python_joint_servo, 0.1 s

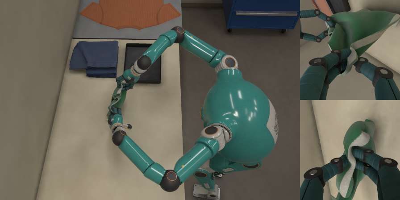R joints 136 46 -80 88 -100 76 60, 637 17 196, 54 14 -83, -80 -21 -56, 4, tips 0 -9 144, 12 12 146, -12 13 146. L joints 99 92 -60 99 147 -37 -86, 620 196 215, 45 -81 -37, 33 54 -78, 0, tips 0 8 147, 12 -5 147, -12 -6 148. Torso joints 341. Base. Camera 185 1072 1651, 15 -56 -81, -97 -26 0
right.servo_j([2.376, 0.798, -1.396, 1.534, -1.738, 1.327, 1.051])
right.gripper.move(0.004)
right.move_thumb(0.000, -0.009, 0.144)
right.move_index(0.012, 0.012, 0.146)
right.move_middle(-0.012, 0.013, 0.146)
left.servo_j([1.720, 1.607, -1.055, 1.721, 2.559, -0.649, -1.499])
left.gripper.move(0.000)
left.move_thumb(0.000, 0.008, 0.147)
left.move_index(0.012, -0.005, 0.147)
left.move_middle(-0.012, -0.006, 0.148)
torso.move(0.341)
base.move(0.000, 0.000, 0.000)

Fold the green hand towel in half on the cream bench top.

right.servo_j([2.354, 0.818, -1.407, 1.599, -1.783, 1.305, 1.102])
right.gripper.move(0.000)
right.move_thumb(0.000, 0.006, 0.137)
right.move_index(0.012, -0.001, 0.141)
right.move_middle(-0.012, 0.001, 0.142)
left.servo_j([1.770, 1.632, -1.071, 1.727, 2.555, -0.675, -1.327])
left.move_thumb(0.000, -0.008, 0.139)
left.move_index(0.012, 0.006, 0.142)
left.move_middle(-0.012, 0.008, 0.142)
base.move(0.000, 0.000, -0.001)
